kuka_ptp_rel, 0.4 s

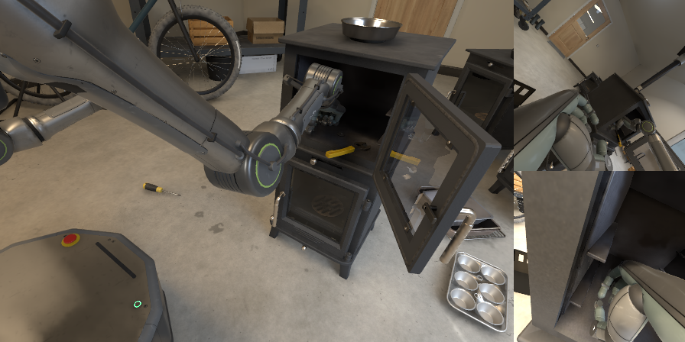R joints 35 15 70 22 -61 9, 812 -265 507, 9 21 -97, 100 -2 9, 7, tips 19 38 127, 24 73 129, 8 53 83, -12 49 74, -26 48 67. L joints 5 4 96 86 -52 14, 580 72 602, 0 -100 0, -100 0 1, 19, tips 20 -30 128, 20 -82 130, 7 -51 88, -12 -48 78, -26 -47 71. Torso joints 461. Camera 55 -580 921, 66 46 -59, 59 -81 3

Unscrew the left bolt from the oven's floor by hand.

R: GRIP(0.0)
R: SET_thumb({thumb_x -0.1, thumb_y 12.0, thumb_z -3.0})
R: SET_index({index_x 1.1, index_y -11.9, index_z -3.2})
L: GRIP(19.6)
